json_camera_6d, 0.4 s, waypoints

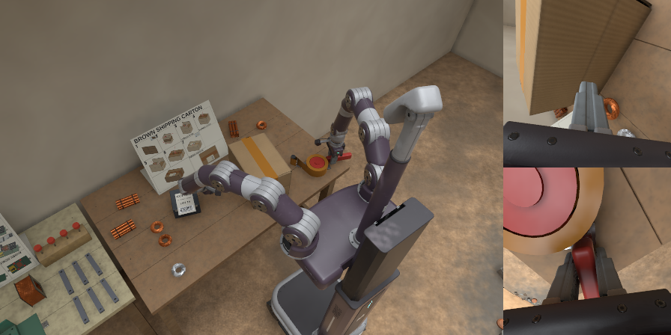R 404 -41 1902, 2 61 79, -20 -77 60, 26. L -117 55 1667, 62 -8 78, -40 83 40, 0. Base. Camera 1494, -1 -62 -78
{"right": {"position": [0.404, -0.041, 1.902], "rotation": [-0.979, 0.172, -0.113, -0.205, -0.772, 0.602], "gripper": 0.026}, "left": {"position": [-0.117, 0.055, 1.667], "rotation": [0.681, 0.555, -0.478, -0.396, 0.828, 0.397], "gripper": 0.000}, "base": [0.000, 0.000, 0.000]}

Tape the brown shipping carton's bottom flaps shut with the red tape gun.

{"right": {"position": [0.403, -0.040, 1.902], "rotation": [-0.979, 0.176, -0.107, -0.205, -0.769, 0.606], "gripper": 0.055}, "left": {"position": [-0.118, 0.055, 1.666], "rotation": [0.681, 0.555, -0.478, -0.396, 0.828, 0.398], "gripper": 0.000}, "base": [0.000, 0.000, 0.000]}
